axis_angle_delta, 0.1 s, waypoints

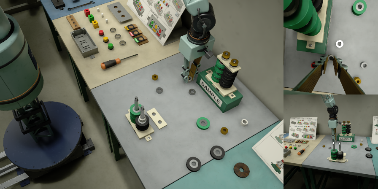R 748 -424 26, 0 0 -100, -100 0 0, 23. Camera 159 -1014 970, 29 52 -81, 87 -49 0

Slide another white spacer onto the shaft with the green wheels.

position: -0.5 -0.1 6.9; rotation: -0.78 -0.29 0.55 0.2; gripper: 1.6
